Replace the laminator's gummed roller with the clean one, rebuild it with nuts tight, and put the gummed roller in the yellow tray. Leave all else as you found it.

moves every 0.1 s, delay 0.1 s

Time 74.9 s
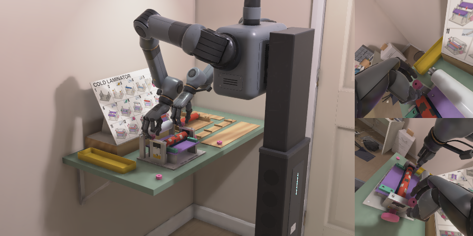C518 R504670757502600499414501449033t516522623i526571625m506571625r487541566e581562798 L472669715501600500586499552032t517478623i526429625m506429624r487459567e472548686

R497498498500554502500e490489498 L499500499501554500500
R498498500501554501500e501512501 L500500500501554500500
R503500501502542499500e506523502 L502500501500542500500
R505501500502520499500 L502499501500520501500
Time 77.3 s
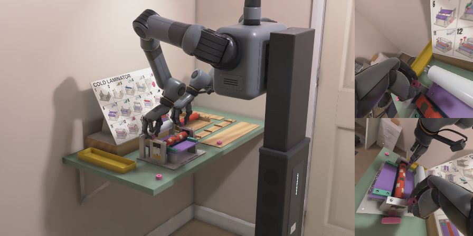C518 R503671757500600499426500433016t517531623i525562624m506563623r487541559e579562797 L472670716501600500573499568015t516469623i525437625m506438624r487459560e469554684

R498500500500444500500t503525490i499489496m500489495r500501498 L498500499500445500500t504483495i499511497m500507497r500499497
R498500500500445500500t503524491i499489496m500489495r500501498 L498500498500445500500t504485496i499509497m500506498
R498499499500445499500r500501499 L499501498500445499500t503487496i499508497m500505498
R498499499500445499500t503526490i499488496m500488495 L499501498500445499500r500499499
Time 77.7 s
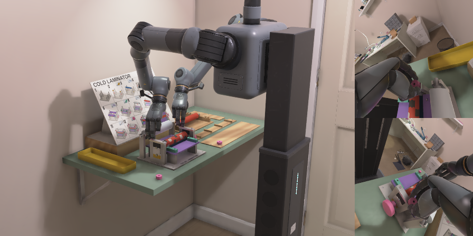C518 R503671758500600499489499401016t517531623i525563624m506564624r486542557e568565795 L472670716501600500510500600017t517470623i525437625m506438624r487458557e466562681

R499500498500445499500t503529488i499487495m500487494 L499500498500445500500t503482495i499510497m500506498e486516479
R499499498501444500500i499486495m500486494e456501477 L500500498500445500500t504475491i499514496m500510496
R500499498501444500500t503531487i499485495 L500500497500445500500t504470488i499517494m500513494
R500499498500444499500t503532486m500485493 L500500497500445499500m500512494
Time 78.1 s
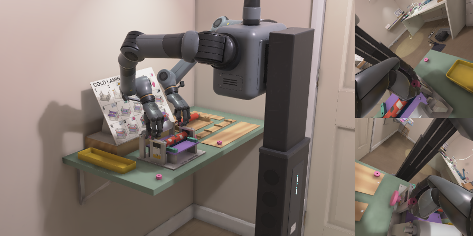C518 R503671758500600499573500432016t517531623i525563624m506563624r486543557e546567785 L471670716501600500427501568016t517470623i525437625m506438624r486457556e458570668

R500499498500444499500i499485494 L501500497500444499500t504472489i499516494m500511495
R501499498501445500500e472488475 L501500498500444500500t505474490i499515495e486496455
R501499498501445500500t504530487i499486495m500486494 L502500498500445500500t505476491i499514495m500509496
R501499498501444499500 L502500498500445500500t504478492i499513496
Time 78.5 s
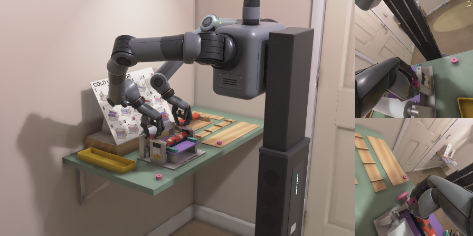C518 R503671758500600499600500497016t516531623i525562624m506563624r486543557e537564777 L471670716501600500400501502016t517470623i525437625m506438624r486457556e454570655

R502499498501444499500 L502500499500445500500t503479493i499512496m500508497
R502499499500444500500 L502500499501444500500t503480493m500507497
R502499500500445500500 L502500499501445500500i499511496
R502499500500445499500 L502500500500445500500t503481494
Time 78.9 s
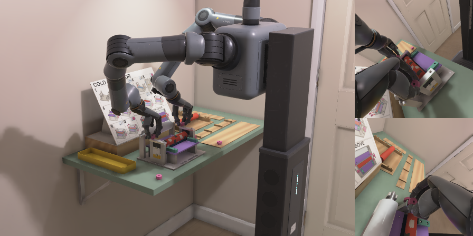C518 R503671757500600499570501572016t516531623i525563624m506563624r486543557e531556770 L472670716501600500431500428016t517470623i525436625m506438624r486457556e451567636

R502499501501445499500e499480493 L503500501500445500500t503480494i499512496m500508497
R502499502501445500500t504529488 L503500502501445500500t504477492i499514496m500510496e500482504
R501499502500445500500e507482502 L501499502501445500500t504475491i499515495e500496506
R500499502500448500500e511486508 L500500501500448501500i499513496e498511502
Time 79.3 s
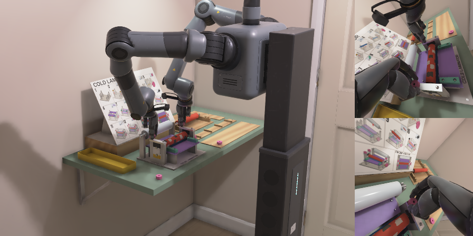C518 R503671757501600500485501599016t516531623i525562624m506563624r486543557e531546766 L472670716502600500516500401016t517470623i525437625m506439624r486457556e452560632

R500499502500468500500 L500500500499468501500t504476492m500508497
R500499502501488500500 L500500500499488501500t504478492i499512496m500507497
Lt504479493i499512496
Rt503528488i499488495m500488494 Lt503483495i499510497m500505498
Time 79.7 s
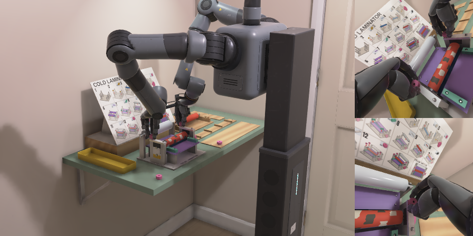C518 R504671758501600500457501590016t517531623i525562624m506563624r486543557e533544767 L472670716501600500544499410016t517470623i525437625m506438624r486457556e451563633

R500499502t502522492i499491497m500491496 L500500500t502487496i499508497m500504498
R500499502500501500500t500508498i500497499m500497499 L500500500500501500500t500495499i500503499m500502499e500503495
R500498502500502500500t500499500i500501500m500501500 L500499500500502500500t500501500i500500499m500499500e500504492
R500498501500504500500t500499500i500501500 L500498499500504500500t500501500i500499500e500502491
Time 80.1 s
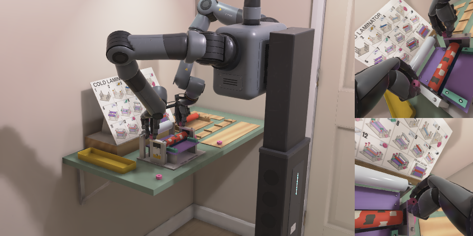C518 R504671758501600500458501591018t517529623i525563624m506564624r486543557e533544767 L472670716501600500543499410018t517471623i525436625m506438624r486457556e451564632

R500497501500510500500t500499500i500502500m500502500 L500498499500510500500t500501500i500499500m500498500e500499490
R500497501500527500500t500499500i500502500m500502500 L499497500500527500500t500502500i500499500m500498500
R500498501500545500500t500495499i501505500m500505500r500499502 L499498500500545500500t499506500i500495500m500494500r500501502
R499499501500553500500t501495500r500499505 L499499500501553500500i501494500m500493500r500501505
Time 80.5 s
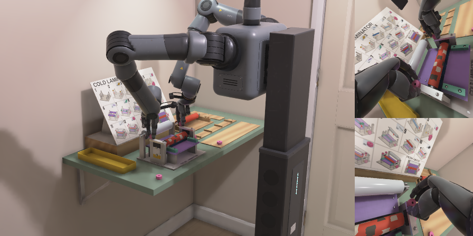C518 R503669758501600500496500600025t516525623i525566624m506567624r486542557e533547769 L472669716500600500505500400024t517474624i525433625m506434624r486458557e452562628

R500501502500555500500i500504500m500504500r500499505 L499500500501555499500i500496500m500495500r500502506
R501501502500554500500t500499501i500502501r500499506 L500500500500555499500t500501500r500502506e498502520
R501500501499554500500m500501501r500499505 L501499501499555500500r500501505
R502500501499554500500r500499504 L501500500499555500500
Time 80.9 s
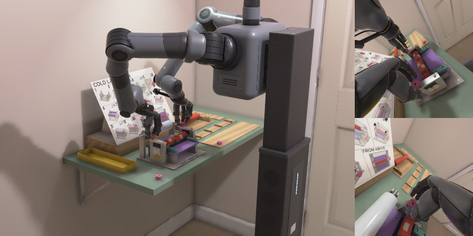C518 R503669758501600500563500578032t517522624i526570624m506571624r487541563e533555771 L471669716501600501438501422032t517478624i526429625m506429624r487460564e451562633

R502501501499554500500 L501500501499555500500r500500502
R502501501500554500500i500501500 L501500501499554500500
R502500501500554500500 L501499501499555500500r500500501
R502500500499554500500 L501499500499555500500
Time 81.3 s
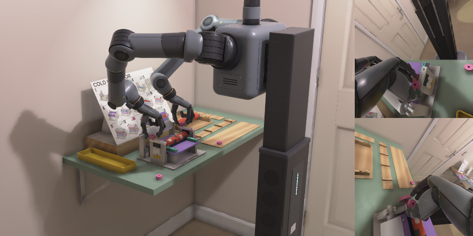C518 R503669758501600500600499507032t517522624i526571625m506571625r487540566e537565777 L472669716501600501400501491032t517478624i526429625m506429624r487460566e452565650

R502500500499554501500e525510520 L501500500500555500500
R502501499500554501500 L502500500500555500500
R502500498500554500500 L501500500499555501500
R502500499500554500500 L501500500499555501500
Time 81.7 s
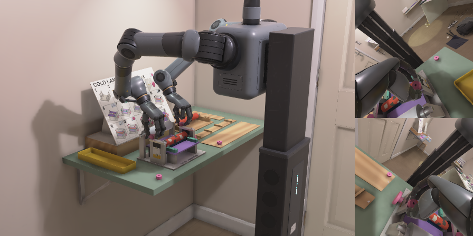C518 R504669758501600499573499432033t517522624i526571625m506571625r487540566e548570785 L472669716502600501426501567032t517478624i526429625m506429624r487460567e458566668

R502500499500554501500 L501500500500555501500e519485530
R501500498500555502500 L501499500500555501500
R501500498500554501500e543493515 L501499499500555501500
R500499497500554501500 L500500499500555501500
